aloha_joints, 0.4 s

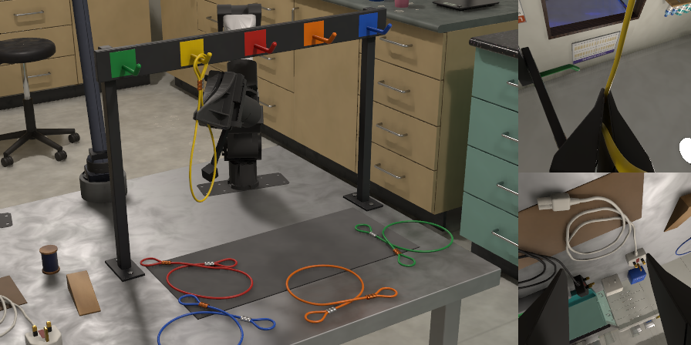R joints -18 -17 123 50 63 -19, 320 -317 119, 49 31 -81, -19 95 25, 75. L joints 17 -16 158 -83 66 13, 382 120 283, 63 -62 47, 70 72 2, 2. Camera 1703 -223 744, -87 30 -38, 33 94 -2
[0.292, -0.282, 2.753, -1.443, 1.145, 0.226, 0.03, -0.314, -0.304, 2.149, 0.865, 1.104, -0.336, 1.00]

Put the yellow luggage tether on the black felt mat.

[0.292, -0.282, 2.723, -1.404, 1.159, 0.221, 0.00, -0.314, -0.304, 2.149, 0.865, 1.104, -0.336, 1.00]
